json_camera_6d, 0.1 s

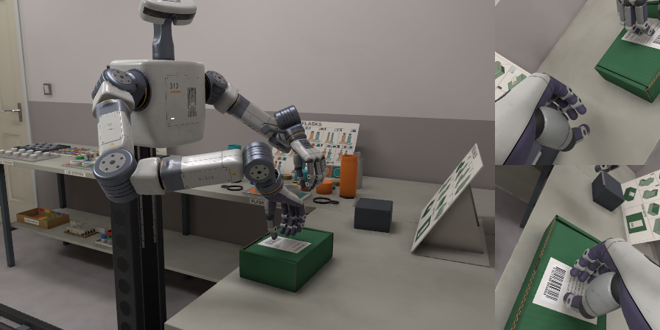R 81 168 1080, -1 98 19, 67 -14 73, 24, tips 15 27 125, 21 67 125, 4 67 126, -13 67 121, -28 69 110. L 178 59 1292, 3 99 16, -55 -11 82, 14, tips 14 -33 124, 22 -62 126, 4 -61 125, -13 -62 121, -27 -64 109. Base. Camera 1280, 0 -98 -20
{"right": {"position": [0.081, 0.168, 1.080], "rotation": [-0.743, -0.137, 0.655, 0.669, -0.138, 0.730], "gripper": 0.024, "thumb": [0.015, 0.027, 0.125], "index": [0.021, 0.067, 0.125], "middle": [0.004, 0.067, 0.126], "ring": [-0.013, 0.067, 0.121], "little": [-0.028, 0.069, 0.110]}, "left": {"position": [0.178, 0.059, 1.292], "rotation": [-0.832, 0.109, -0.544, -0.554, -0.115, 0.825], "gripper": 0.014, "thumb": [0.014, -0.033, 0.124], "index": [0.022, -0.062, 0.126], "middle": [0.004, -0.061, 0.125], "ring": [-0.013, -0.062, 0.121], "little": [-0.027, -0.064, 0.109]}, "base": [0.000, 0.000, 0.000]}

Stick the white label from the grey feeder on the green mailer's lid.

{"right": {"position": [0.114, 0.171, 1.060], "rotation": [-0.744, -0.136, 0.655, 0.668, -0.137, 0.731], "gripper": 0.024, "thumb": [0.015, 0.027, 0.125], "index": [0.021, 0.067, 0.126], "middle": [0.004, 0.068, 0.126], "ring": [-0.013, 0.067, 0.121], "little": [-0.028, 0.069, 0.109]}, "left": {"position": [0.178, 0.060, 1.292], "rotation": [-0.832, 0.109, -0.544, -0.554, -0.115, 0.825], "gripper": 0.014, "thumb": [0.015, -0.033, 0.124], "index": [0.022, -0.061, 0.126], "middle": [0.004, -0.062, 0.125], "ring": [-0.012, -0.061, 0.121], "little": [-0.027, -0.064, 0.109]}, "base": [0.000, 0.000, 0.000]}
